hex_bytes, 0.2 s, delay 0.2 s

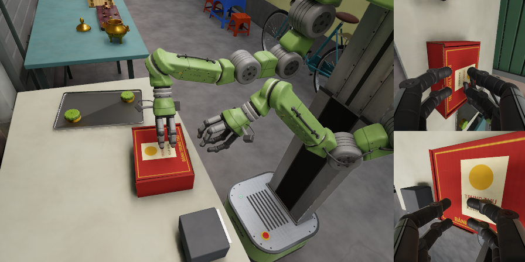R -48 589 543, 13 84 -53, -20 55 81, 23, tips 18 -20 147, 18 19 146, -18 20 147, -18 -19 147. L 78 546 516, -72 67 -18, -65 -74 -16, 22, tips 19 19 147, 18 -19 146, -18 -20 146, -18 19 146. Base. Camera 722, 6 69 72, 100 -9 0

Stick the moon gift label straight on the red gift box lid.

800800800800800800D0380080080080080080080080080080080080080B8077F9800800800D13800800800800800800800800800800800800800800800
